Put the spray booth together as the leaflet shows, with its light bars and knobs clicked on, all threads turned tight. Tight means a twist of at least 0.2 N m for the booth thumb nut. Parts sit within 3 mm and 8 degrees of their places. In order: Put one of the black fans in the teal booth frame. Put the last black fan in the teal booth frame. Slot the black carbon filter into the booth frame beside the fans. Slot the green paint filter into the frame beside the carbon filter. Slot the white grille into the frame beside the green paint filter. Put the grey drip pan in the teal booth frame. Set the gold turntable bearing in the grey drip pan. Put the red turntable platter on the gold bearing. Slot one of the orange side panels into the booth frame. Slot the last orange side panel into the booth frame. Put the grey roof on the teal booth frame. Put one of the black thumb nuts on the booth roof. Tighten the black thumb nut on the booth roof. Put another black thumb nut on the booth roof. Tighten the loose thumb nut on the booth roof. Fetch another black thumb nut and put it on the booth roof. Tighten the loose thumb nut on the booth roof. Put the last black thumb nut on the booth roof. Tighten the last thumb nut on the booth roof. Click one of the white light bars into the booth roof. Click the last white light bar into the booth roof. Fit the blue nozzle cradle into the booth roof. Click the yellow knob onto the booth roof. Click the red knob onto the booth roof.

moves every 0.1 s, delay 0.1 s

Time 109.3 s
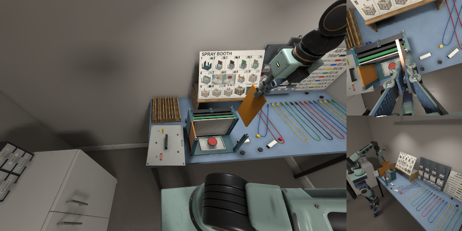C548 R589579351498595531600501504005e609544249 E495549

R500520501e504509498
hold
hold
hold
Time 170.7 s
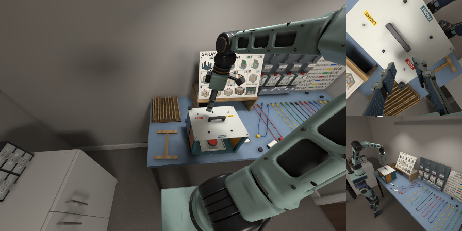C548 R548607363500600501470501405041e575512284 E495549

R548511481499484500500e525511476
R548511481499484499500e524513476
R548510481500484499500e523515476
R548510481500484500500e522516476
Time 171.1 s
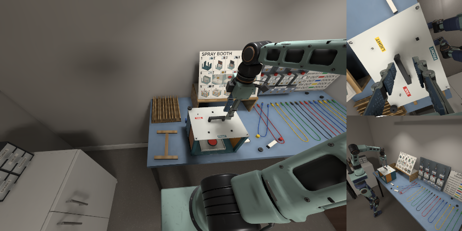C548 R569611355500600501494501400041e587518273 E495549

R549510481500484500500e521517477
R548510482500484499500e519517478
R547510481499484499500e518518479
R548510481499484499500e517519480
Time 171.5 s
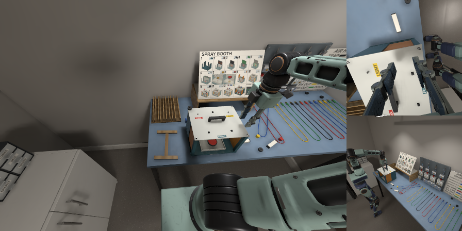C548 R591616347499600501519501402041e596525262 E495549

R548511482500484499500e515520480
R547511482500484499500e514520481
R547514482500485499500e514521484
R545519485500486499500e514522489
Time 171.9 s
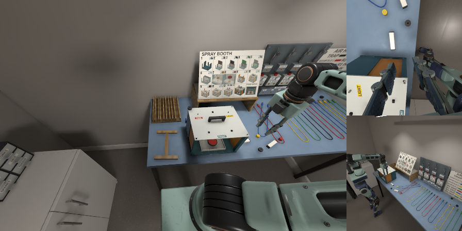C548 R612621339499600501542501409041e604535253 E495549

R538529490500488500500e514524496
R530539496500492500500e515525502
R521546502500496499500e515526508
R514549506500498498500e514526511
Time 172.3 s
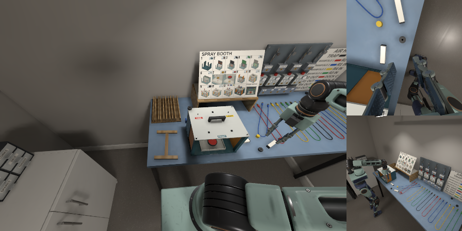C548 R628635335499600500555501417041e610546250 E495549

R510549508e512524513
R509546509e511525513
R507542508e510525512
R505537506
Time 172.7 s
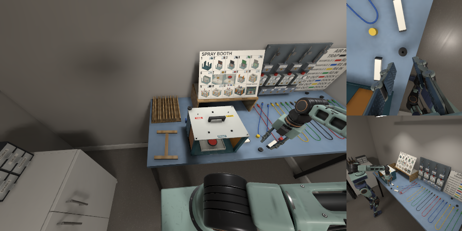C548 R632656338500600500556500417041e616557255 E495549

R503520504
R501506502
hold
hold
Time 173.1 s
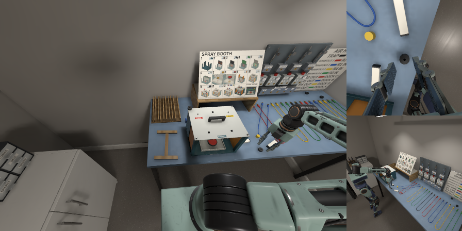C548 R634664339500600500556500417041e618563258 E495549

hold
R500510500
R501521500
R501524501
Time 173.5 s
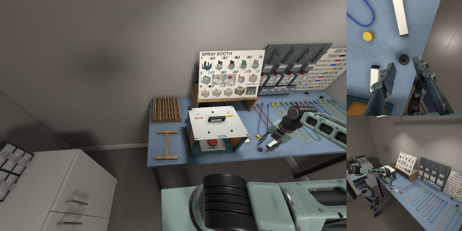C548 R634666339500600500556500417041e619563258 E495549

R500519501e504515503
R500511500e502509500
hold
R500500500500500500500
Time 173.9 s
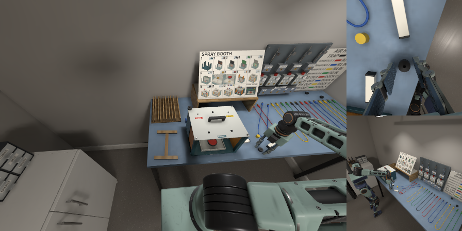C548 R634673339500600500556500417041e620568260 E495549

hold
R499500500500500500460
hold
R500500500
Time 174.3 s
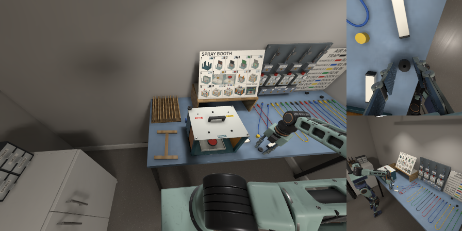C548 R634673339500600500556500417036e620568260 E495549

hold
hold
hold
R499497501500498500500
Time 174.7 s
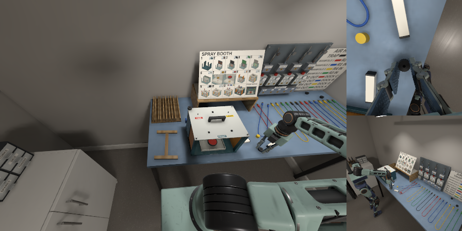C548 R634673339500600500556500417024e620568260 E495549

R493481508500489500500
R486463515500479500500e496484505
R480457521500471500500e496484510
R478461524500466501500e496487514
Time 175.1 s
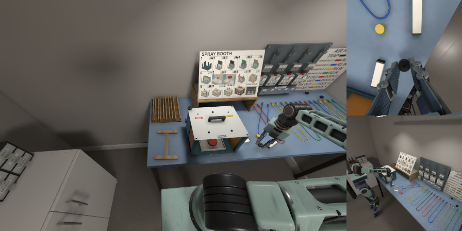C548 R630662344501600501573500431024e619564261 E495549

R476462526499463501500e496489518
R475464526499463500500e496492519
R476464526500463500500e496492520
R476464526500463500500e495492520
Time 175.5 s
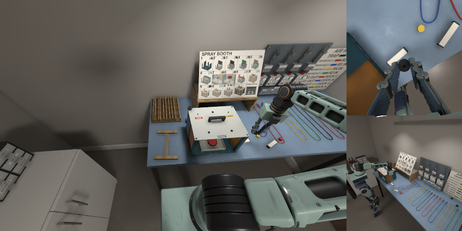C548 R619646355500600500598500480024e617559267 E495549

R476464526500464500500e494492522
R476465526500464500500e493493523
R476464526500463500500e492492525
R476464526500463501500e492494526
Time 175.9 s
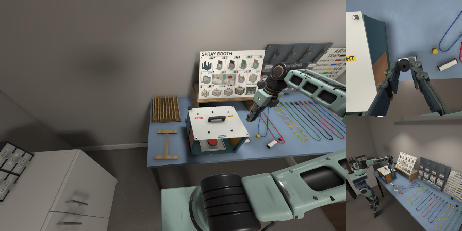C548 R608630366500600500593500536024e614555277 E495549

R476464526500463501500e491496527
R476465526500464500500e488494528
R476465526500464499500e486493529
R476469526501464500500e486495529
